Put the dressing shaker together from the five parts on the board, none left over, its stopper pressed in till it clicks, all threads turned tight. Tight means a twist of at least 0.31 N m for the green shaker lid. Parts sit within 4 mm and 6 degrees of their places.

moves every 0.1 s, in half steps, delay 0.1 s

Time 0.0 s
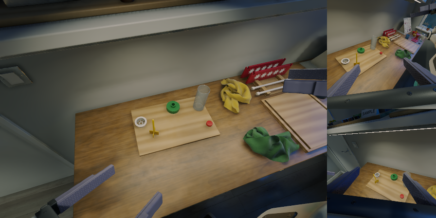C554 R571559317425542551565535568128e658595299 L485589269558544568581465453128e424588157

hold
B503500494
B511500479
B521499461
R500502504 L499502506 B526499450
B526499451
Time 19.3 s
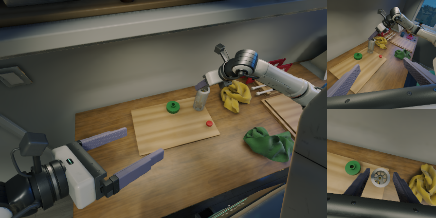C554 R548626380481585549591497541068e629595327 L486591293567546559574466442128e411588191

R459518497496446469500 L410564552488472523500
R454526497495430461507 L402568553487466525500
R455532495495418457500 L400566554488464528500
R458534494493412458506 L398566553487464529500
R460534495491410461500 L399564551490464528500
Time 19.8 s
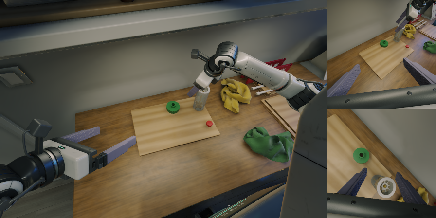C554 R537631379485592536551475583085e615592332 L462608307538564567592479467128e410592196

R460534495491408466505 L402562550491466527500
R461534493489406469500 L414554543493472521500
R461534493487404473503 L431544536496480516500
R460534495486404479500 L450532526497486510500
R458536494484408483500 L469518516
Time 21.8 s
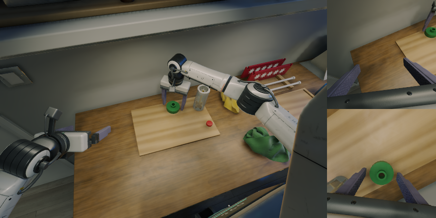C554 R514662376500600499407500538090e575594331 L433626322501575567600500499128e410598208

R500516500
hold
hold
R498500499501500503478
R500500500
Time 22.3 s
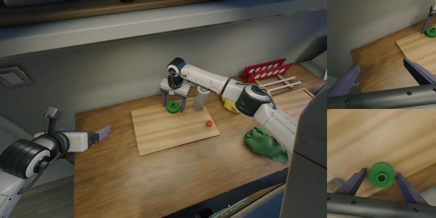C554 R514665376501600500407501538089e574596331 L433626322501574567600500499128e410598208

R500500500500500500500
R500500500
R500500500500500500496
hold
hold
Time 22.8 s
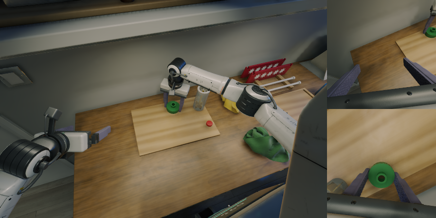C554 R514665376500600500407500538070e575596331 L433626322501574567600500499128e410598208

hold
R500480500500496500490
R502458501500492500500
R511430501500480500500
R520410501500464500500
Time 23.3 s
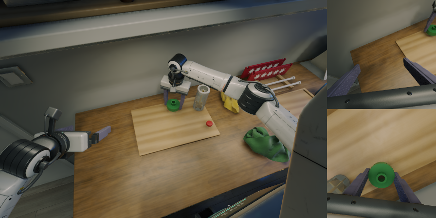C554 R515659376500600500406500533070e575594331 L433626322501574567600500499128e410598208

R527398500498452499500
R533398501498446499500 L504500502
R544408503500444500500 L520504508502504501500
R559422504500444500500 L543506518503506499500
R577440504498446499500 L572510531504510497500
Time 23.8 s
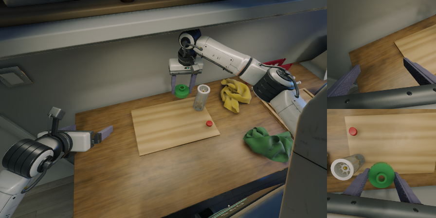C554 R524632376500600501401500485070e584581334 L436627323502574567600500497128e410599209

R588454505498450499500 L595514543505516496500e509520557
R587472507498458499500 L608518548507520495500e515526562
R576486506498468499500e563486497 L615516549510522494497
R555494504500480500500e547488497 L616516549512524495500
R535496502500490500500e531494496 L615516549513526493496
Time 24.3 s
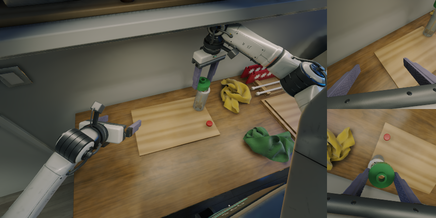C554 R546623378500600500414500448070e603576334 L464631335517569570598496480128e414606225

R516500499 L615518549514528494500
L616516549515528492500
R500502500501500498500 L616514549515528492500
L615514547517526493500
L614512546519524494500
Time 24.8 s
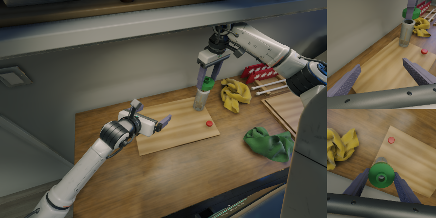C554 R549623378500600500416500446070e607576334 L496635349540558571589495454124e424616242

L614514546517524493497
L613516548515522492500
L610514548514518494500e563518553
L598512542513514496500e558510548
L581510535511510497500
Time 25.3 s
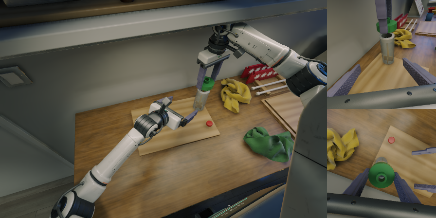C554 R549623378500600500416500446070e607576334 L528639362557545569577498436121e441624257

L555508524506506497500
L533506515503504499500
L514502507
L503500504
hold
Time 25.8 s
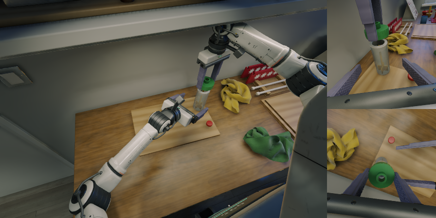C554 R549623378500600500416500446070e607576334 L539641366561541567574500433121e450625264

hold
L512508515
L528518533501500498492
L542526545
L547530552502500501467
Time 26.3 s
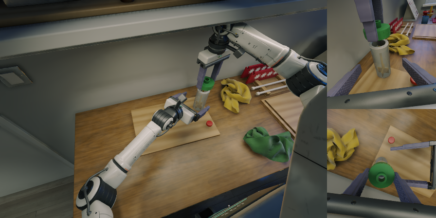C554 R549623378500600500416500446070e607576334 L543644371562541567574499433121e454625266

L541526546
L533522535500498500461
L521516525
L514508516
hold
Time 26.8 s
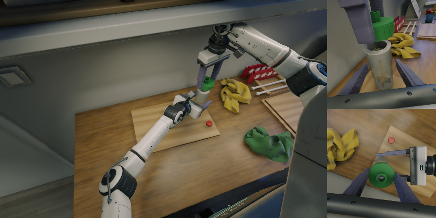C554 R549623378500600500416500446070e607576334 L552650381561540568574500433082e468623273

L501502503
hold
L500500500500500500474
hold
hold
hold
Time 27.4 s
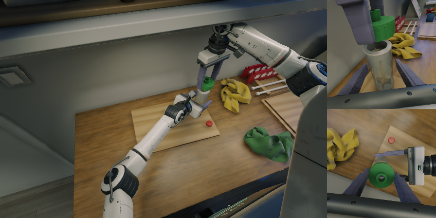C554 R549623378500600500416500446070e607576334 L553650382561540568574500433082e470622274

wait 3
L500500500500500500496
hold
hold
R499510502
R501520503
R501524503
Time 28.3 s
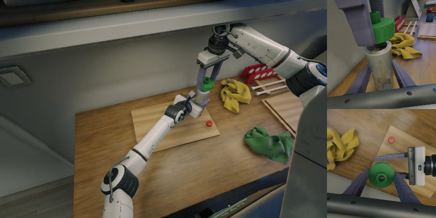C554 R549625378500600500416500446070e607576334 L553650382561540568574500433059e470622274

R501522503
R499520502
R500520500
R500520500
R500516500
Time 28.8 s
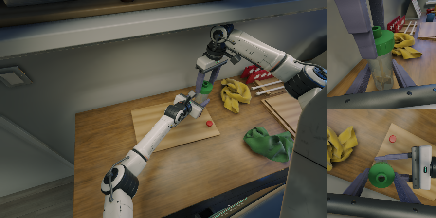C554 R549631379500600500416500446070e608579334 L553650382561540568574500433059e470622274

R500514500
R500510500
L500500500500500500505
hold
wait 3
R501506503500528500500 L500500500500500500490
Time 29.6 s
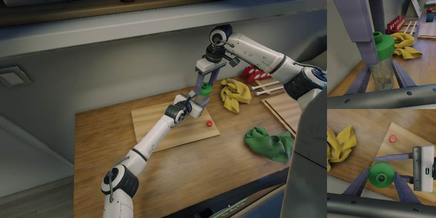C554 R549633379500600500416500446070e608580334 L553650382561541568574500433059e470622274

R501506503500558500500
R501506503500584500500
R501506503500602500500
R501506503500610500500
R499506502500612500500
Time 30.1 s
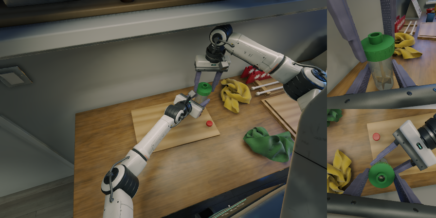C554 R549633379500600500401500512070e608581334 L553650382561541568574500433059e470622274

R499506502500612500500
R499506502500612500500
R499506502500612500500
R499504502500612500500
R499504502500612500500
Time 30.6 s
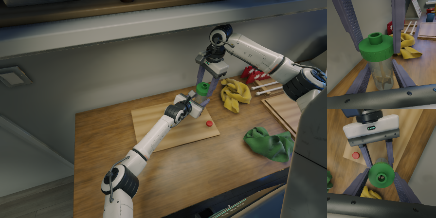C554 R549633379500600500461500592070e608581334 L553650382561541568574500433059e470622274

R499504502500612500500
R499504502500612500500
R499504502500610500500
R499504502501610498500
R501504503500612500500
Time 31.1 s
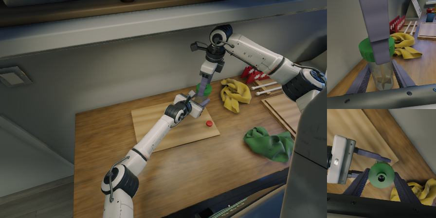C554 R549633379500600500560500580070e608582334 L553650382561541568574500433059e470622274

R501504503500612500500
R501504503500612500500
R499504502501612498500
R499504502501612498500
R501504503500612500500
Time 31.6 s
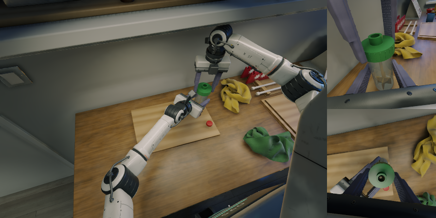C554 R549633379500600500599500488070e608583334 L553650382561541568574500433059e470622274

R501504503500612500500e504498497
R501504503500612500500
R501504503500612500500
R501502503500612500500
R501502503500608500500
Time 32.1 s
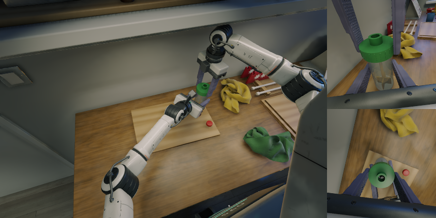C554 R549633379500600500539500408070e608583334 L553650382561541568574500433059e470622274

R499502502500592500500
R499502502500572500500
R499500502500542500500
hold
hold
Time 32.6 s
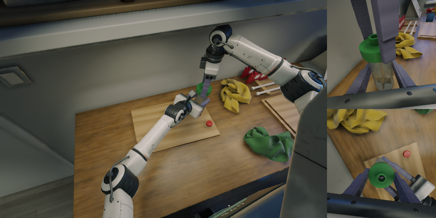C554 R549634379500600500476500403070e607584334 L553650382561541568574500433059e470622274

R502500501500500500512
hold
hold
hold
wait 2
R498500499500496500500
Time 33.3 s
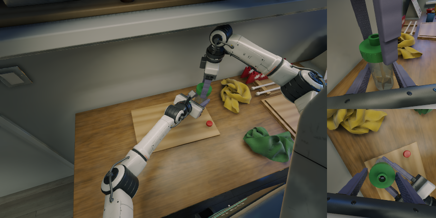C554 R550634379500600500475500403082e608584334 L553650382561540568574500433059e470622274

R498500499500472500500
R500500500500444500500
R500500500500418500500
R500500500500398500500
R499500502501390503500
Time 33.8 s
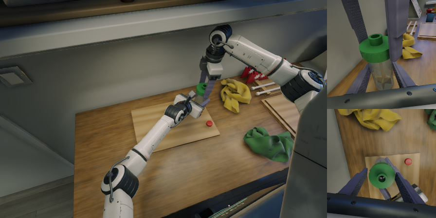C554 R549634379500600500514500401082e607583334 L553650382561540568574500433059e470622274

R499500502501390503500
R500500500500390500500
R498500499500390500500
R498500499500390500500
R500500500500390500500
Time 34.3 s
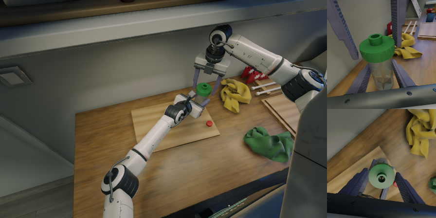C554 R549634379500600500593500463082e608583334 L553650382561541568574500433059e470622274

R502500501500388500500
R502500501501388503500
R500500500501390503500
R501500498500394500500
R500500500500408500500
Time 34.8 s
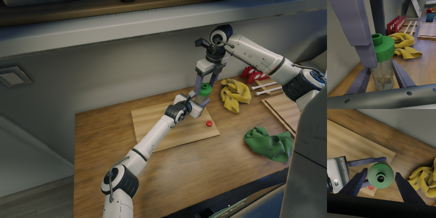C554 R549634379499600500578501563082e608582334 L553650382561541568574500433059e470622274

R500500500500430500485
R500500500500460500500
hold
hold
R502500501500506500490
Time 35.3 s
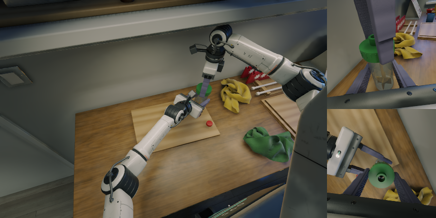C554 R549634379500600500534501594070e608582334 L553650382561541568574500433059e470622274

R502502501500526500500
R502502501501550498500
R499504502501572498500
R499504502501588498500
R501504503501596498500
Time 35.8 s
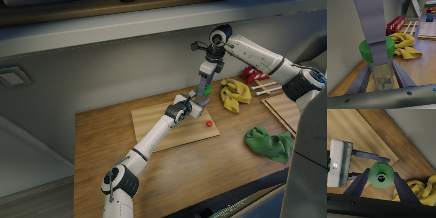C554 R549634379500600500564501577070e608582334 L553650382561541568574500433059e470622274

R502504501500598500500
R502504501500598500500
R500504500501596498500
R499504502501596498500
R499504502501596498500
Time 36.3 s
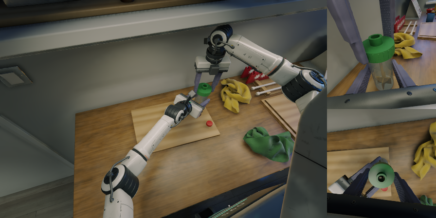C554 R549634379499600500600501496070e608583334 L553650382561541568574500433059e470622274

R501504503500598500500
R501504503500598500500e499498502
R499502502498596499500
R500502500500594500500
R500502500500580500500
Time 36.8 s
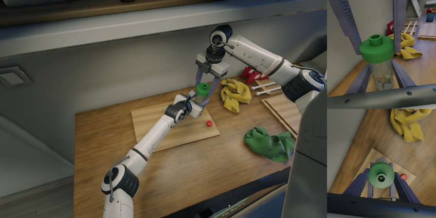C554 R549634379500600500557500418070e608583334 L553650382561541568574500433059e470622274

R499502502500562500500
R500502504500540500500
R502502505501520498500
L499500502
R502502505
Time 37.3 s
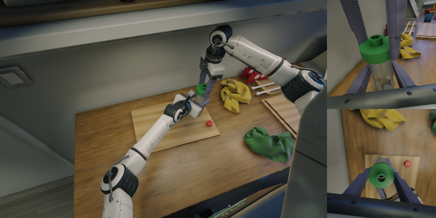C554 R549634378499600499516499401070e608584334 L553650382563541566573499432059e470621274

R502502505503506499515
hold
hold
hold
R499496502
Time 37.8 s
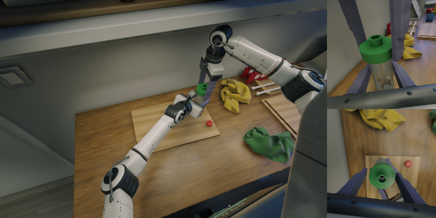C554 R549634379500600500514500401085e608584334 L553650382561541568574500433058e470622274

R500482500500500500500
R501466498500494500500
R505458494504472502500
R511460488508448502497
R521474477512426502500
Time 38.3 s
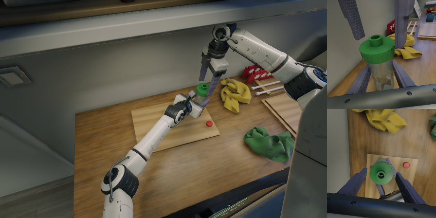C554 R550627378499600502528503404085e608581334 L553650382561540568574500433058e470622274

R527488469514410503500
R531502467516404499500
R531508467518402496496
R527514466519402494500
R525518466520402492497
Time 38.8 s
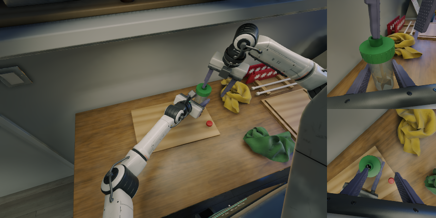C554 R558626369492599515591513461078e626582329 L553650382561541568574500433058e470622274

R521526464524402488500
R517534459525406486496
R510554446517428489500
R503570438511452492500
R495572441505476494500e522514484
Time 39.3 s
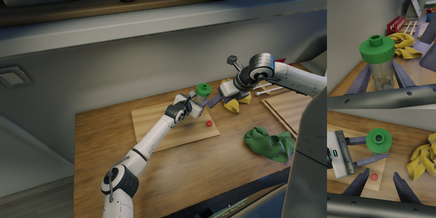C554 R562636357486595527591502541071e642586320 L553650382561541568574500433058e470622274

R489566452e507514495
R490548468e500510500
R492532480e502506501
R496514491e502504501
Re500506500
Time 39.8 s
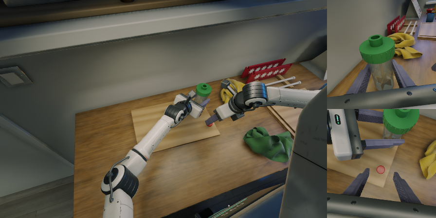C554 R560650347486595527588500547071e644590318 L553650382561540568574500433058e470623274

hold
hold
R498516504
R496534507500500500489
R494544508
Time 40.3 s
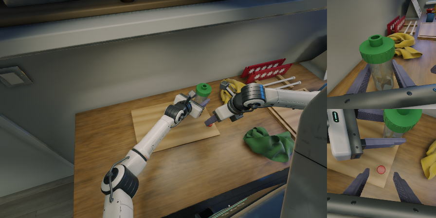C554 R560653348486595527588500547071e644591318 L553650382561541568574500433058e470622274

R494546508500500500481
R496540507
R497530505502500501478
R498520504
R498514504
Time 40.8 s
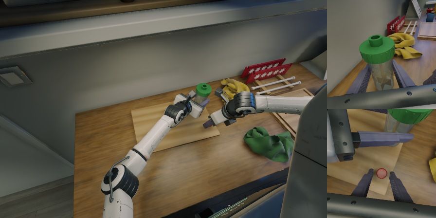C554 R558663349485595527588500547049e642595319 L553650382561541568574500433058e470622274

hold
R500502500
R500500500500500500478
hold
hold
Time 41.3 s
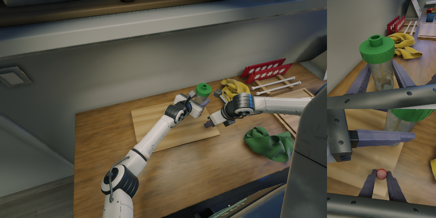C554 R558664350485595528588500547030e642596319 L553650382561541568574500433058e470622274

hold
R500500500500500500496
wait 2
R500480500500500500490
R499458502
R498432508500502500500
R496412516498504499500e492468511
R493400521498506499500e484460517
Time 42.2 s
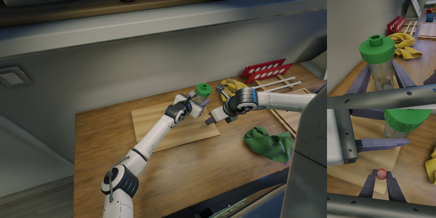C554 R558655351485595528589500546029e642593319 L553650382561541568574500433058e470622274

R491394527500508500500
R488396536500508500500
R485406546500506500500
R480430560500506500500
R477454569500506500500
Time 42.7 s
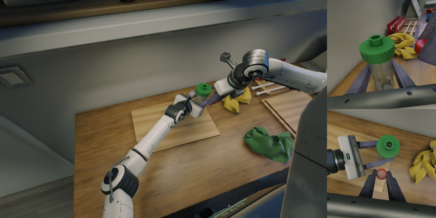C554 R555628359487595528591500541029e635584325 L553650382561541568574500433058e470622274

R478476572502506501500
R478492568503504499500
R485504551503502499500
R491510529
R498508512
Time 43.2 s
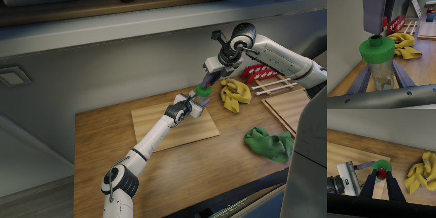C554 R549621377489595528593500537029e623581330 L553650382561541568574500433058e470622274

hold
R499500502
hold
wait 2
R498502499
R498508499
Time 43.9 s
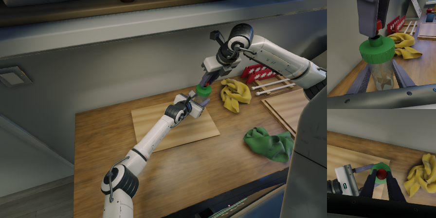C554 R549622378489595529593500537029e622581330 L553650382561541568574500433058e470622274

R500516500
R502516501
R500510500
R500506500
hold
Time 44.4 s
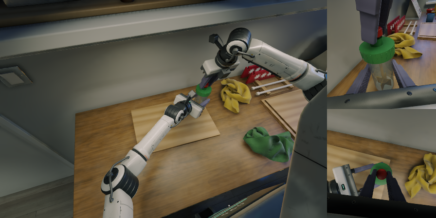C554 R549625378489595529593500537029e623583330 L553650382561541568574500433058e470622274

hold
hold
R500504500
R500510500
R500516500
R500520500
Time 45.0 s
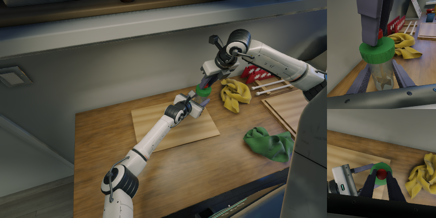C554 R549626378488595529593500537029e623583330 L553650382561540568574500433058e470622274

R500526500
R502532501
R502534501
R502536501
hold
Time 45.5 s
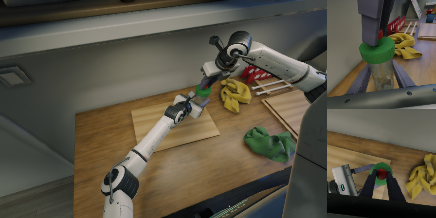C554 R549626378488594531593500537029e624583330 L553650382561540568574500433058e470623273

hold
R502526501
R502520501
R502512501
R502506501
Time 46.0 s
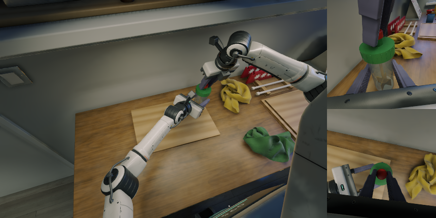C554 R549626378488595530593500537029e624583330 L553650382561540568574500433058e470623273

R500500500
R500498500
R500496500
hold
hold
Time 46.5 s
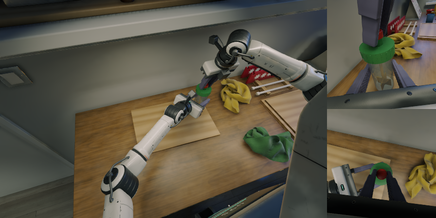C554 R549626378489595529593500537029e623583330 L553650382561540568574500433058e470622274

hold
R500500500
R500502500500500500522 L500502500500500500537
hold
hold
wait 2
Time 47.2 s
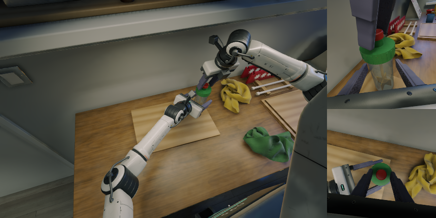C554 R549626378488595529593500537051e623583330 L553650382561540568574499433092e470622274

hold
R501498498500500500503 L497498496500500500505
R501486494 L488492485
R504470488500500500512 L473484470500500500513
R509456473 L458474455
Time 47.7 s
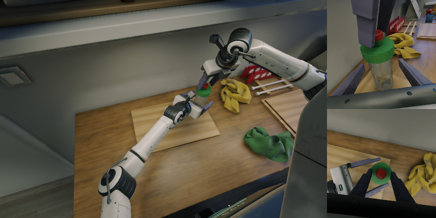C554 R549624378488595529593500537064e623583330 L551649380561540568574500433110e468623273

R518454457500500500513e521476491 L451468447500500500512
R523462442 L450466445
R526476432498500499508 L454468446500502500503
R525488434 L465478459
R523494442 L477486475
